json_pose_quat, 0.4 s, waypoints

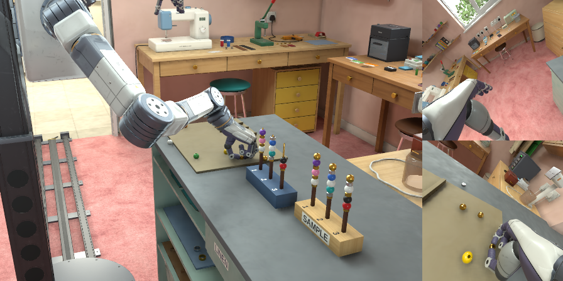R 532 -268 4, 0 0 -100, 96 -28 0, 2, tips 18 34 106, 19 57 107, 6 43 69, -10 40 62, -21 40 56. L 500 375 385, 0 0 -100, -96 -29 0, 96, tips 15 12 123, 21 -106 124, 4 -106 125, -13 -107 122, -28 -104 102. Base. Camera -22 -1452 591, 33 87 -37, 93 -36 0
{"right": {"position": [0.532, -0.268, 0.004], "rotation": [0.000, 0.801, 0.598, 0.001], "gripper": 0.002, "thumb": [0.018, 0.034, 0.106], "index": [0.019, 0.057, 0.107], "middle": [0.006, 0.043, 0.069], "ring": [-0.010, 0.040, 0.062], "little": [-0.021, 0.040, 0.056]}, "left": {"position": [0.500, 0.375, 0.385], "rotation": [0.001, 0.802, -0.597, 0.000], "gripper": 0.096, "thumb": [0.015, 0.012, 0.123], "index": [0.021, -0.106, 0.124], "middle": [0.004, -0.106, 0.125], "ring": [-0.013, -0.107, 0.122], "little": [-0.028, -0.104, 0.102]}, "base": [0.000, 0.000, 0.000]}

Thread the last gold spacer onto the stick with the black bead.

{"right": {"position": [0.532, -0.268, 0.016], "rotation": [0.002, 0.800, 0.600, 0.001], "gripper": 0.000, "thumb": [0.018, 0.036, 0.105], "index": [0.019, 0.054, 0.106], "middle": [0.006, 0.044, 0.065], "ring": [-0.010, 0.040, 0.059], "little": [-0.021, 0.041, 0.053]}, "left": {"position": [0.499, 0.374, 0.385], "rotation": [0.001, 0.801, -0.598, 0.001]}}
